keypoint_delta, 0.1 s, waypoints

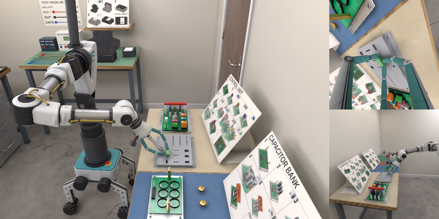R -15 774 906, 57 82 2, -40 25 88, 22, tips 0 -26 199, -1 0 196, -22 13 200. Base. Camera 799, -1 51 86, 100 2 0

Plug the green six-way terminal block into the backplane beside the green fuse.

R501499500509496477488509522t500490501i521512503m492504500 B500500500
